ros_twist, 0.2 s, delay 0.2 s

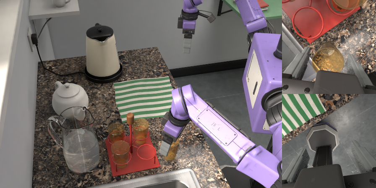R 392 -164 1092, 0 0 -100, 0 -100 0, 94. L 427 303 984, 15 -7 -99, -39 -92 0, 80. Base. Camera 430 988 1764, 11 -76 -64, -99 -14 0

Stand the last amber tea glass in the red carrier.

right_twist: {linear: {x: 0.000, y: 0.000, z: 0.000}, angular: {x: 0.00, y: 0.00, z: 0.00}}
right_gripper: {position: 0.094}
left_twist: {linear: {x: 0.000, y: 0.000, z: 0.024}, angular: {x: 0.00, y: 0.00, z: 0.00}}
left_gripper: {position: 0.048}
cmd_vel: {linear: {x: 0.000, y: 0.000}, angular: {z: 0.00}}
